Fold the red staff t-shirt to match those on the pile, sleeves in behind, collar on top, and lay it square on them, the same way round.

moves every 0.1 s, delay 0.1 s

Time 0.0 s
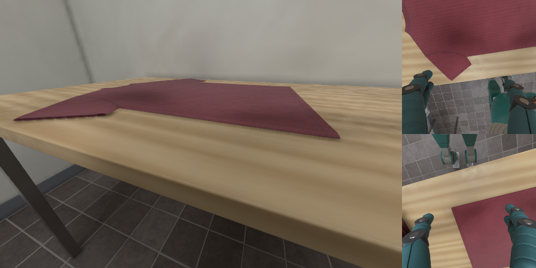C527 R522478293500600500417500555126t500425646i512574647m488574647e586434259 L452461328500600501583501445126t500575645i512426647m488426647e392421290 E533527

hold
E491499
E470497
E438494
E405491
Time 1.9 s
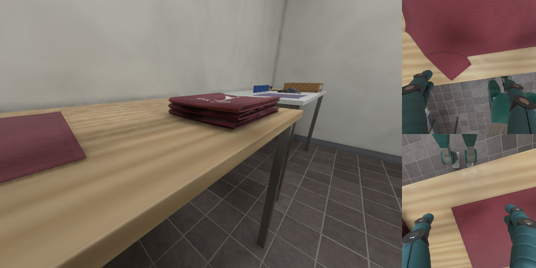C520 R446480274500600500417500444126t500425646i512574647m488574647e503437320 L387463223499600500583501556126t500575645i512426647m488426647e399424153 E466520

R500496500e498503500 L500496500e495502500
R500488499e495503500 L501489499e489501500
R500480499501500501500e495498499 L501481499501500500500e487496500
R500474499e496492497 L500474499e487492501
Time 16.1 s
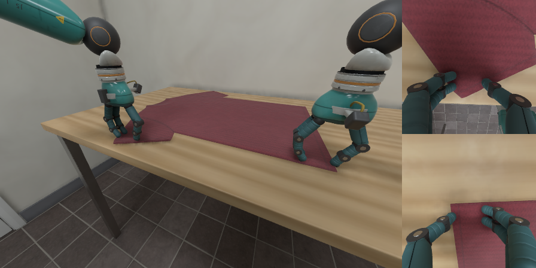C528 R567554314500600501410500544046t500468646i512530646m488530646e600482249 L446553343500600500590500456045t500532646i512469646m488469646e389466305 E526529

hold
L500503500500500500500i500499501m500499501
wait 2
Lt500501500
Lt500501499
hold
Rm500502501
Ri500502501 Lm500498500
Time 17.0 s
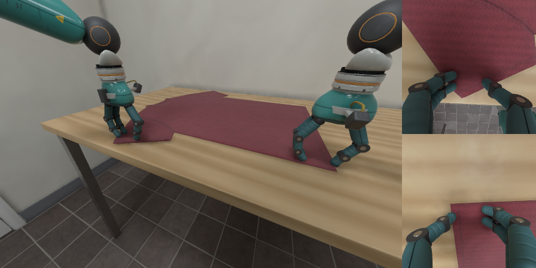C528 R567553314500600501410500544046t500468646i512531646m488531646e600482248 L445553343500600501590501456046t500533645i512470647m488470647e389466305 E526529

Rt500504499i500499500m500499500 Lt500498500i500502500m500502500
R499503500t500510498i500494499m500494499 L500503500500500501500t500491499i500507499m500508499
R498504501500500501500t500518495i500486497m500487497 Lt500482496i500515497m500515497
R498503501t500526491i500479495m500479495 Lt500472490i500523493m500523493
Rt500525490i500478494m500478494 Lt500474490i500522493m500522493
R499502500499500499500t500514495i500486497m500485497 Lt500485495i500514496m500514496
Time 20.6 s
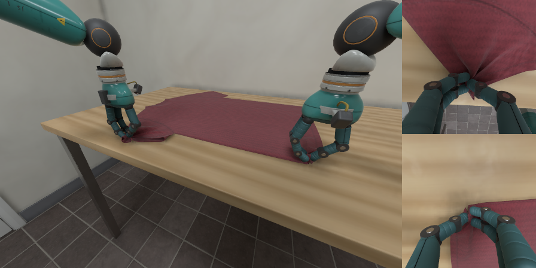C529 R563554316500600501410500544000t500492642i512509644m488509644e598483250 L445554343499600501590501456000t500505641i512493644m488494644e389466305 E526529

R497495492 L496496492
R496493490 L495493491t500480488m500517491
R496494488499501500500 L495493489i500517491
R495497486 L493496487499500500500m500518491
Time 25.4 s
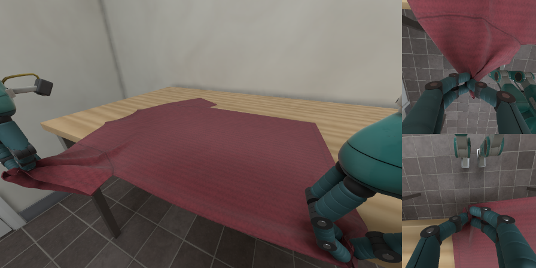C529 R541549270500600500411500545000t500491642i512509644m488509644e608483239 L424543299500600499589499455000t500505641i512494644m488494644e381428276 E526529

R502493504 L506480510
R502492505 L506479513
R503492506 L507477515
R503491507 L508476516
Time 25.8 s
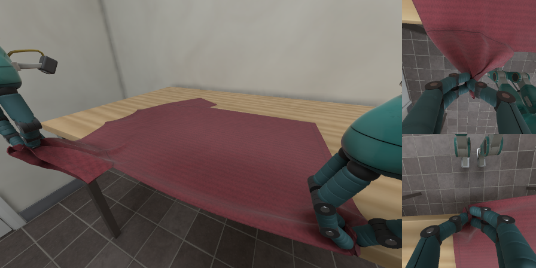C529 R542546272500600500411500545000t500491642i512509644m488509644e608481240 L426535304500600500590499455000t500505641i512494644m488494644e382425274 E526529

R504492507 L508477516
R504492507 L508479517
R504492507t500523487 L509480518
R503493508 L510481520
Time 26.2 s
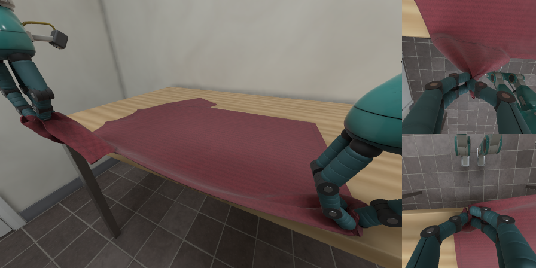C529 R543542275500600500411500545000t500491642i512509644m488509644e609479240 L429525311500600499590499455000t500505641i512494644m488494644e381425272 E526529

R504494508499500500500e500492502 L510482521
R504494509497500501500m500481491 L510484521499500500500
R504494510496500502500i500481491 L510485521498500501500
R504495509496500502500t500523486 L510487521498499501500
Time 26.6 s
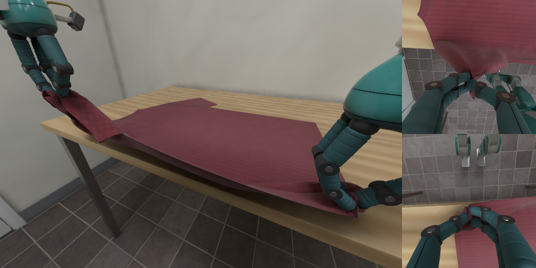C529 R545539279498600496411500545000t500492643i512509644m488509645e609475241 L434516321500600498589499455000t500505641i512494644m488494644e378435279 E526529

R504496509496500502500 L508490521498499501500
R504497509495500502500 L508492522498499501500
R504497510495500502500 L510494523498500501500
R505497510496500502500 L512495523498500502500
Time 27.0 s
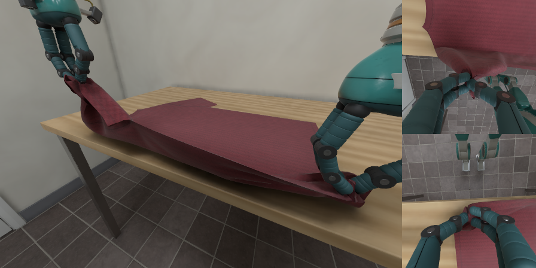C529 R547537282495599490411500545000t500492643i512509644m488509645e608475241 L438512329499600496590499456000t500505641i512494644m488494644e376457289 E526529

R506498510496500503500 L513497523498500502500e521523526
R506499510495500502500 L512499523498501501500e521512522
R505500510495500502500 L512501523498501501500e521507520
R504501510495500502500 L511504523498500501500e520505518
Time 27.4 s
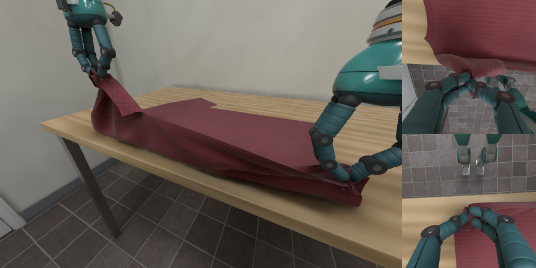C529 R549537286491598482410500544000t500492643i512509644m488509645e606476243 L444511340497600492589499455000t500505641i512494644m488494644e386470303 E526529

R505502510495500502500 L512506523498500501500e521503517
R505501510496500502500 L512507523499500502500e521501516
R505503510496500502500 L512509523499500502500e521500515
R505505509495500502500 L511513522498500501500e521502514
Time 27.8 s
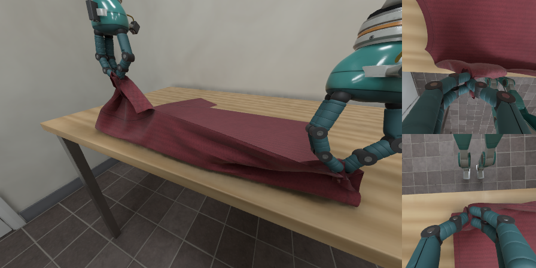C529 R551537290488596476410500544000t500492643i512509644m488509645e604476245 L448514349495599489590500456000t500505641i512494644m488494644e393471308 E526529

R505503510495500502500 L510512522e519500512
R504504510496500502500 L510515521499500501500e520500511
R504506509496500502500 L510517520498500501500e522504512
R505506509496500502500 L510517519498500501500
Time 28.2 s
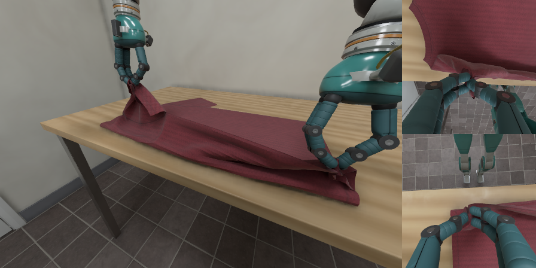C529 R553539294485594470410500544000t500492643i512509644m488509645e601478248 L453519358494599486590500456000t500505641i512494644m488494644e403471314 E526529

R505508508495500502500 L509521518498500501500
R503506508495500502500 L508521518499500501500
R503507507495500502500 L508522517499500501500
R503508507495500502500 L508522515499500501500
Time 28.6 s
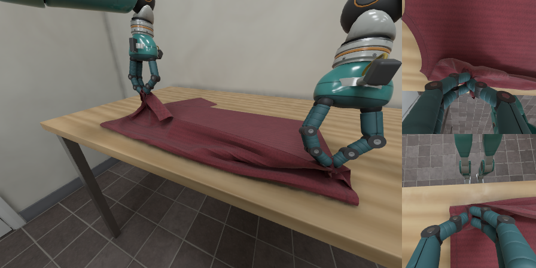C529 R555542297481590462410500544000t500492643i512509644m488509645e596481252 L457529367492598483590500456000t500505641i512494644m488494644e415476319 E526529

R504508507496500502500 L508523514498500501500
R503507506496499501500 L506523513
R502507505496499501500 L506521511499500501500
R502506504496500502500 L505519510499500501500
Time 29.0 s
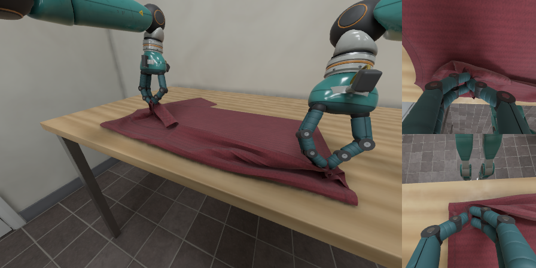C529 R556545300479588456410500544000t500492643i512509644m488509645e592483255 L460537372491598481590500456000t500505641i512494644m488494644e423480321 E526529

R502506503497500502500 L504518508499500501500
R502506503497500501500 L503515507499500501500
R502505502497500501500 L503512505499500501500
R501503502498500501500 L502510504
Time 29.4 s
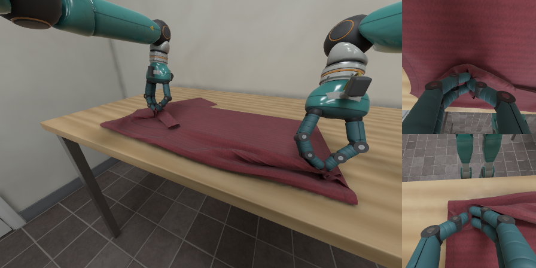C529 R556547301476584452410500544000t500492643i512509644m488509645e587485258 L461544376489597479590500456000t500505641i512494644m488494644e434483322 E526529

R501502502498500500500 L501508503
R501502501498500500500 L501506502
R500502501 L501504501499500501500
L501502501
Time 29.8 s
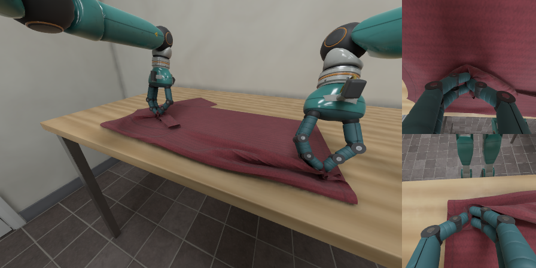C529 R557548301476583450410500544000t500492643i512509644m488509645e585486259 L462547377489597478590500456000t500505641i512494644m488494644e437484322 E526529

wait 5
Li500517491
Rt500517491i500487494m500486494 Lt500486493i500512495m500512495
Rt500502499i500499499m500499499 Lt500501501i500499500m500499500
Rt500491503i500507502m500507502 Lt500512504i500490502m500490502
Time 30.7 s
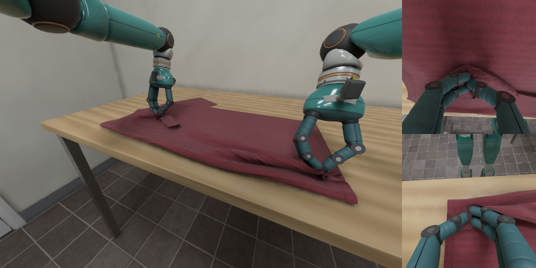C529 R557548302476583450410500544000t500492643i512509644m488509645e584486259 L462547377489597478590501456000t500505641i512494644m488494644e440484322 E526529

Rt500489503i500509502m500509502 Lt500514504i500488502m500488502
Rt500489503i500509502m500509502 Lt500514503i500488502m500488502
Rt500495501i500505501m500504501 Lt500506501i500494501m500494501
Rt500499500i500501500 Li500498500m500499500
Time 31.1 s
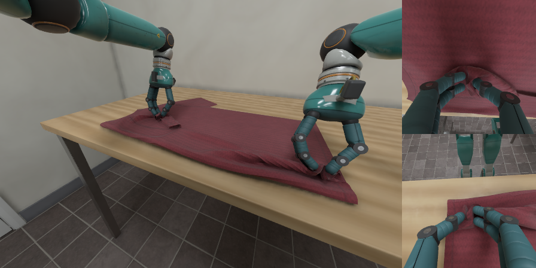C529 R557548302476583450410500544017t500482645i512516646m488516646e584486259 L462547377489597478590501456016t500517645i512484646m488484646e440484322 E526529

Rt500497500i500503500m500503500 Lt500503500i500497500m500497500
Li500497500
Rt500497500m500503500
hold
Rt500497500i500504500m500504500 Lt500504500i500496500m500496500
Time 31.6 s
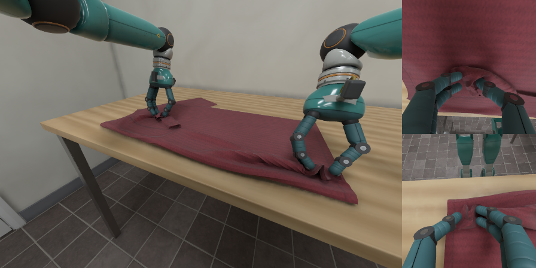C529 R557548302476583450410500544026t500478646i512521647m488521647e584486259 L462547377489597478590500456025t500522646i512479646m488479647e440484322 E526529

Rt500496500i500504500m500505500 Lt500504500i500495500m500496500
Ri500504500m500504500 Lt500504500i500496500m500496500
hold
Rt500497500i500504500m500503500 Lt500504500i500496500m500496500
R501498502t500496500i500504500m500504500 L500499501500500499500m500496500
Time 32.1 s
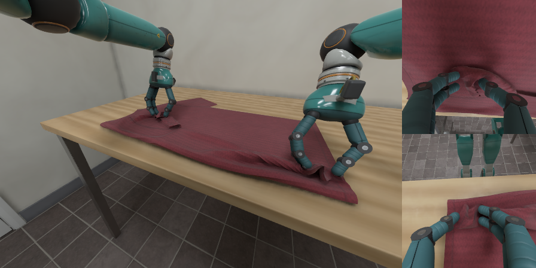C529 R557548302476583450410500544035t500474646i512525647m488525647e584486259 L462547377489597478590500456035t500527646i512475646m488475647e440484322 E526529

R502495505502500500500 L501496502501500499500t500504500i500496500m500496500
R504491508503500499500t500495500i500504500m500505500 L501493504502500499500t500504500i500496500m500496500
R506488510504501498500 L502491505502500499500
R506486511505501498500 L502489505502500499500
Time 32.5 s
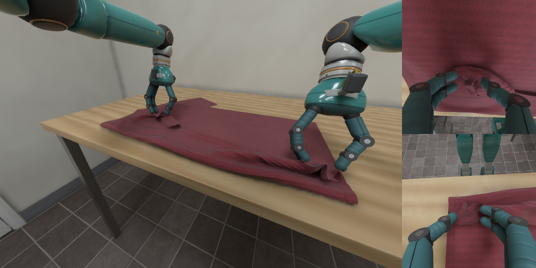C529 R558545304476585452410500544043t500469646i512529647m488530647e584485259 L463545378490597479590500456043t500531646i512471647m488471647e439483322 E526529

R507484512507500497500 L503486505502501498500
R507482512508500496500i500501500 L502484504503501498500
R506481511508500496500e507482498 L501483503504500498500
R506481510508500496500 L500483501504500498500
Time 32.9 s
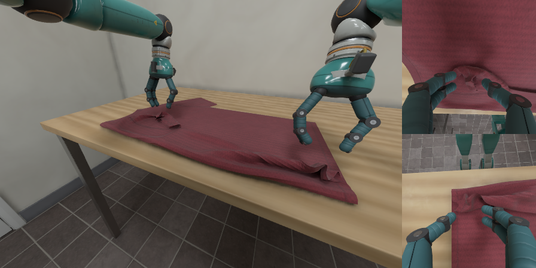C529 R561539309480590461411500545047t500468646i512531647m488531647e586480259 L464539380492598483589500455045t500532646i512469647m488469647e437480322 E526529

R505481510509500496500 L500482501504500498500
R506482510509500496500 L500483501503500498500
R505481510509500496500 L501482501503500498500
R505482509509500496500 L500482501504500498500
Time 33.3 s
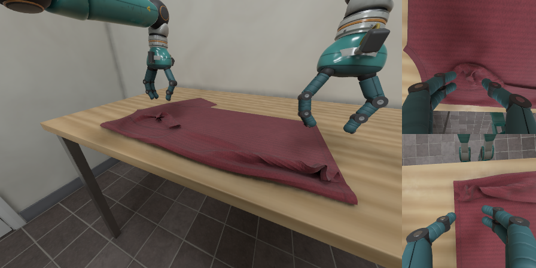C529 R564531314486595473410500545047t500468646i512531647m488531647e590473258 L464532381495599489589499455045t500532646i512469647m488469647e431477322 E526529

R504482508509500496500 L500482501504500498500
R504482506508500496500 L500482501503499498500
R504483505508500496500 L500482501503499499500
R503484505508500496500 L500482500504500499500
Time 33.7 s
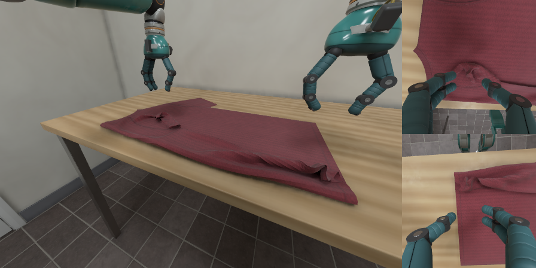C529 R566523317493599486410500545047t500468646i512531647m488531647e593468255 L464524381498600494590499456045t500532646i512469647m488469647e426474322 E526529

R502485504508500497500 L500483500504500498500
R501487502507500497500 L500486500503500498500
R501489501505500497500 L500488500502500499500
R500493501504500498500e504491496 L500491500
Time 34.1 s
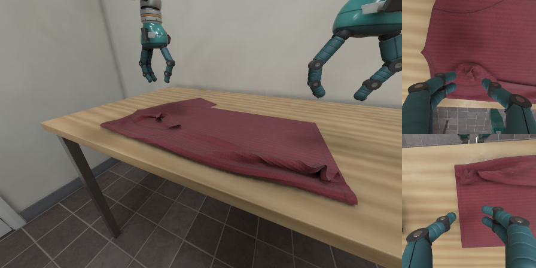C529 R567517319498600496411500545047t500468646i512531647m488531647e597464253 L464518381500600499590500456045t500532646i512469647m488469647e422471321 E526529

R500495500503500499500 L500494501501500499500
hold
R500499500 L500499500
hold
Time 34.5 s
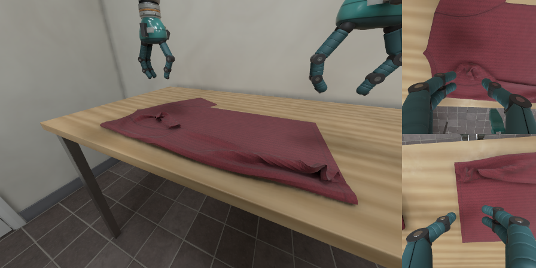C529 R567515319500600500411500545047t500468646i512531647m488531647e598461251 L464515381501600500590499455045t500532646i512469647m488469647e421470321 E526529

hold
R499501499500502500500t500501500i500499500m500499500 L499501499500502500500t500499500m500501500
R499501498500504500500t500505499i500496499m500496499 L499501498500504500500
R499502497500506500500t500503500i500497500m500497500 L498502497500506500500t500495499i500504499m500504499
R498503496500507500500t500507499i500495499m500495499 L498503497500508500500t500497500i500503500m500503500
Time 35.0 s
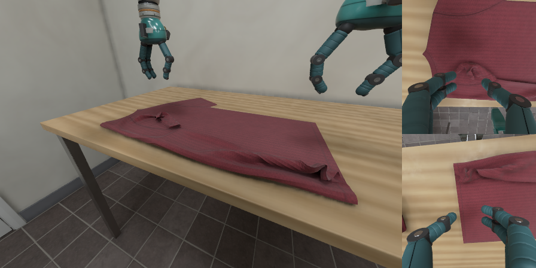C529 R567515318500600500412500548043t500470645i512529646m488530647e598461251 L464516381501600500588499452045t500531646i512469647m488470647e420470321 E526529

R497505495500510500500t500501500i500498500m500498500 L498504496500510500500t500495499i500504499m500504499
R497505494500512500500t500506499i500496499m500495499 L497504495500512500500t500489497i500508498m500509498
R496506493500514500500t500500501i500499500m500498500 L496505494500514500500t500498500i500501500m500501500
R495506491500516500500t500505499i500497500m500497500 L496506493500516500500t500493499i500505500m500505500
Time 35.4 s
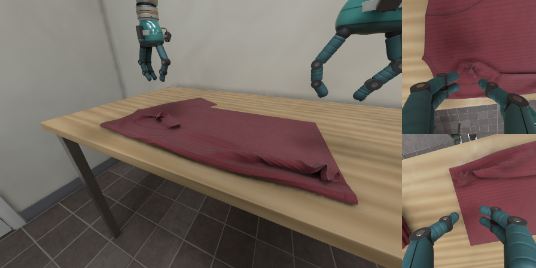C529 R565518316500600500423500563034t500475645i512525646m488525646e600462250 L462518378500600500577500436029t500522644i512476645m488477645e417471320 E526529

R495507491500517500500t500500501i500499501m500499501 L496507492500517500500t500503502i500500502m500499501
R495507491500518501500t500504499i500498500m500497500 L496506493500518500500t500498500i500502500m500502500
R495507491500518501500t500500501i500498500m500498500 L495507493500518499500t500502502i500501501m500500501
R495507490500518500500t500504499i500497499m500497499 L496507492500518499500t500497500i500502500m500502500
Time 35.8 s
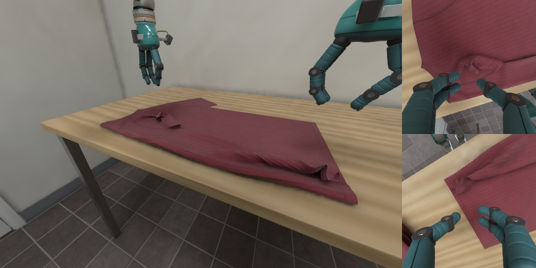C529 R563520312500600500439500579030t500477645i512524646m488524647e601463249 L461520376500600500561500420029t500523645i512477646m488477646e414471319 E526529

R495507490500518500500t500500501i500498500m500498500 L495507492500518500500t500500501
R495507491500518500500t500504499i500497500m500497500e503499497 L495506492500518500500t500496499i500503499m500503499
R495507491500518500500t500501501i500498501 L496507492500518500500t500499500i500502500m500502500
R495506491500518500500t500505499i500497500m500497500 L495507492500517500500t500495499i500503500m500503500
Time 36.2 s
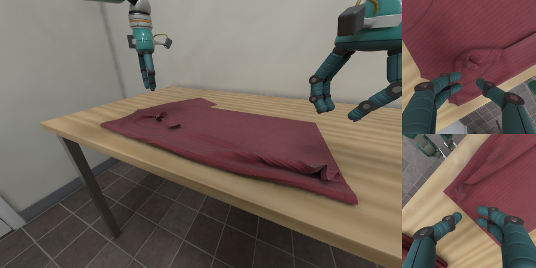C529 R561523308500600500463500593026t500479645i512521646m488521646e603464247 L459523372500600500537500407025t500521645i512479646m488479646e409472317 E526529

R495507491500518501500t500511497i500492498m500492498 L495507492500517500500t500500501m500502501
R495507491500518501500t500501500i500499500m500499500 L496506493500518500500t500496499i500503499m500502499
R495507490499518500500t500504499i500496499m500497499 L496507493500518500500t500489496i500508497m500508497
R495507490499518500500t500497502i500500501m500500501 L496507492500518500500t500499500i500500501m500501500
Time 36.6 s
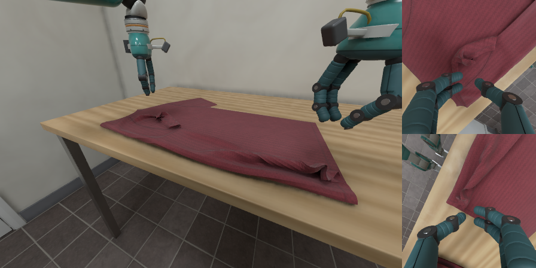C529 R559526305500600500489500599015t500485644i512517646m488516645e604465246 L457526369500600500511500401019t500518645i512481646m488482646e406473315 E526529

R494507491500518500500t500502500i500499500m500499500 L495507492500518499500t500496499i500503500m500503500
R495507491500518500500t500499501i500499501m500499501 L495506492500518499500t500503503i500499502m500499502
R495506491500517500500t500503499i500498500m500498500 L496506493500517500500t500499500i500502500m500501500
R495506491500517500500t500509497i500493498m500494498e502500498 L496506493500516500500t500492497i500507498m500506498
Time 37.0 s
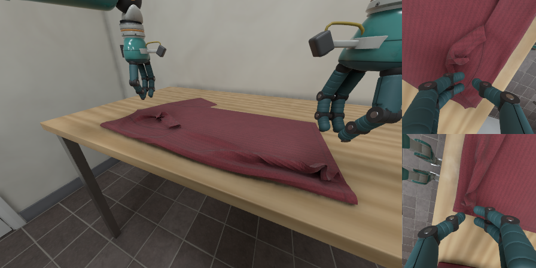C529 R556529301500600500515500599015t500485645i512516646m488516646e605467245 L455529365500600500484500401013t500514645i512484646m488484646e402473313 E526529

R496506492500515500500t500501500i500499500m500499500e501499498 L496506494500515500500t500499500i500501500m500501500
R497505493500513500500t500506498i500495498m500495498 L496505494500513500500t500494498i500505499m500505499
R497505495500511500500t500497502i500500501m500500501 L497504495500511500500t500503503i500500502m500499502
R497505495500509501500t500502500i500498500m500499500 L498504496500509500500t500499500i500502500m500501500
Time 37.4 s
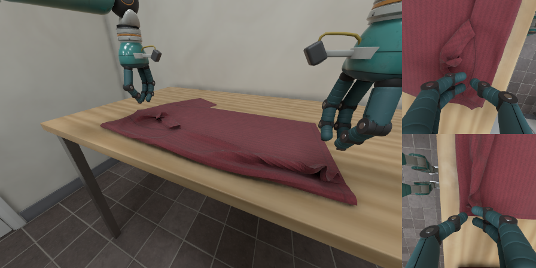C529 R555532297500600500536500593006t500490643i512512645m488512645e606468244 L453532363500600500464500407005t500510643i512488645m488488645e399474312 E526529

R498502497500506501500t500510496i500492498m500493498 L499502498500507500500t500491496i500508497m500508497
R499501498500504500500t500499501i500501501m500501501 L499501498500504500500t500499500i500501500m500501500
Rt500507497i500494498m500494498 L499501499500502500500t500493497i500506498m500506498
R500500499500501500500t500493503i500503502m500502502 Lt500506503i500497502m500498502
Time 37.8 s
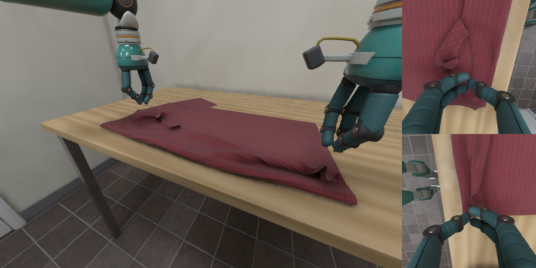C529 R554533296500600500544500590000t500493643i512509645m488510645e606469243 L452533362500600500456500410000t500506643i512492645m488491645e398474311 E526529

R500500500t500502500i500498500m500498500 L500500500t500500501i500501500m500501500
Rt500494503i500503502m500502502 Lt500506503i500497502m500497502
hold
R500502500 L501503500
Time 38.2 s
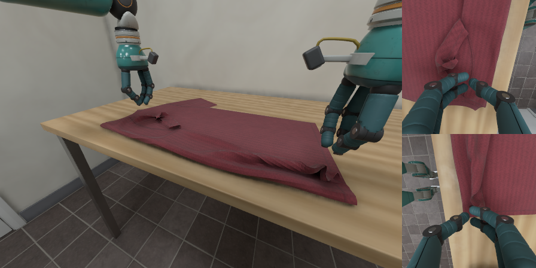C529 R554533296500600500545500590001t500491644i512509646m488509646e606469243 L452533361500600500456500410001t500509645i512491646m488491646e398474311 E526529

R500506499501500499500 L502506500501500499500
R500510498502500498500 L502510500502500499500
R500513498503500498500 L503512501504500498500
R501515498504500499500 L504515501504500498500
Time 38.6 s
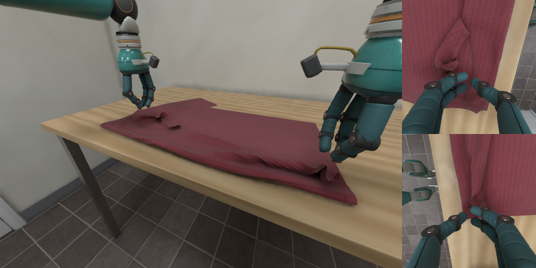C529 R554536296502600502544497590005t500488645i512511647m488510647e606470243 L453536362501600502455502410004t500511645i512490647m488489646e398475311 E526529

R501515498504500499500 L504516501504500498500
R501515498504500498500 L504515500504500498500
R500516498504500498500 L503516500504500498500
R499515498504500498500 L503515500504500498500
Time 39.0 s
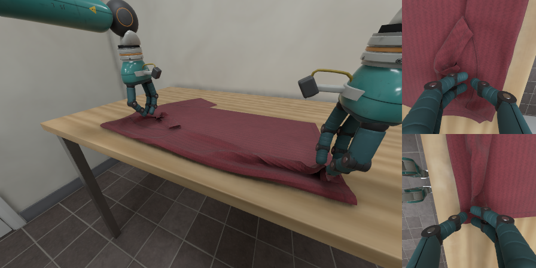C529 R554543295504600508544491589005t500488645i512511647m488510647e607473242 L455543362504600508456509411004t500511645i512490647m488489646e396477310 E526529

R500514498503500498500 L504515500504500498500
R500511498503499499500 L503511500
R500507499 L502508500502500499500
R501503499
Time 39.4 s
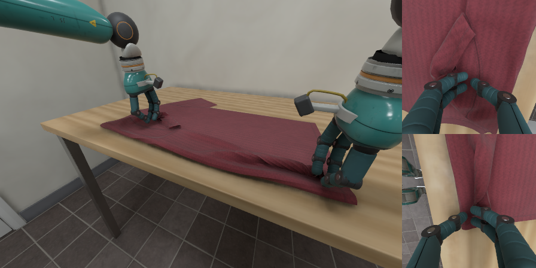C529 R554548294506599513544486589005t500488645i512511647m488510647e608476241 L456548362506599512456514411004t500511645i512490647m488489646e395479309 E526529

hold
R500501500
hold
R500500500
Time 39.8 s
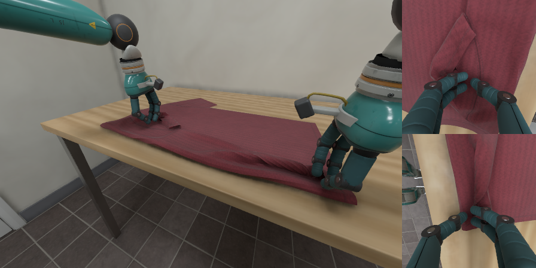C529 R554549294506599513544486589005t500488645i512511647m488510647e608477241 L457549362507599513456515412004t500511645i512490647m488489646e395480309 E526529

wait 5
L500501500
R501501500 L500502500
R501502501 L500503500
R500503501
